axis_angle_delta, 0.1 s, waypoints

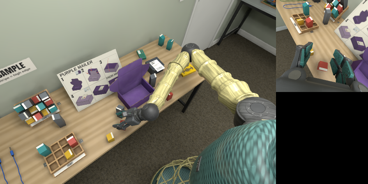R 618 -103 181, 69 19 -70, 26 -97 0, 66. Base. Camera 391 220 1053, 20 -52 -83, -91 -41 4

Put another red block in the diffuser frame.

position: -1.7 -2.8 -1.4; rotation: 0.04 0.05 1.00 1.9
base: 0.0 0.0 0.0
